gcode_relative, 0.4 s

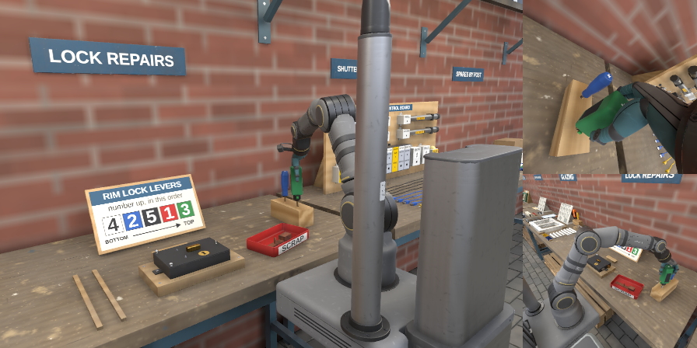R 562 -228 1066, 0 0 -100, 80 -60 0, 55, tips 13 5 105, 20 71 105, 5 72 106. Base. Camera -431 655 1352, 79 -57 -20, -59 -81 -3

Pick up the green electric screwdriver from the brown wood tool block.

G91 G1 X0.0 Y0.0 Z0.0 A0.0 B0.0 C0.0 S43.4
M100 (thumb) 0.0 3.6 0.0
M100 (index) -0.1 -5.6 0.0
M100 (middle) -0.1 -6.0 -0.4
